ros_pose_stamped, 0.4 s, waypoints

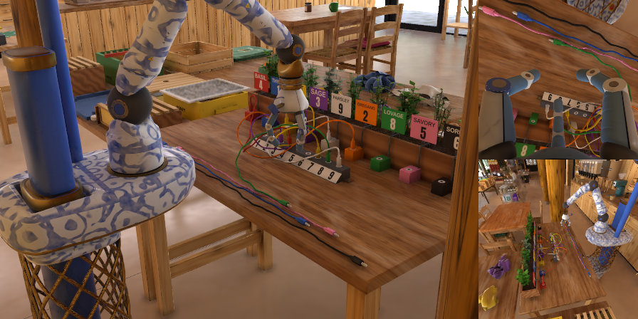R 438 -176 993, 0 -2 -100, 18 98 -2, 65, tips 0 -41 146, 35 20 147, -35 20 147. Base. Camera -443 -1228 1505, 52 77 -38, 82 -57 -4
pose: {position: {x: 0.4384, y: -0.1760, z: 0.9929}, orientation: {x: 0.089, y: 0.996, z: -0.009, w: 0.000}}
gripper: {position: 0.0651}
thumb: {thumb_x: 0.0000, thumb_y: -0.0408, thumb_z: 0.1463}
index: {index_x: 0.0350, index_y: 0.0204, index_z: 0.1465}
middle: {middle_x: -0.0350, middle_y: 0.0201, middle_z: 0.1471}
base: {forward: 0.0000, left: 0.0000, turn_left: 0.000}

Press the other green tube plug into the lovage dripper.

pose: {position: {x: 0.4103, y: -0.1901, z: 0.8835}, orientation: {x: -0.059, y: 0.998, z: -0.015, w: 0.002}}
thumb: {thumb_x: 0.0000, thumb_y: -0.0410, thumb_z: 0.1468}
index: {index_x: 0.0348, index_y: 0.0203, index_z: 0.1465}
middle: {middle_x: -0.0353, middle_y: 0.0201, middle_z: 0.1470}
base: {forward: 0.0001, left: 0.0001, turn_left: 0.000}
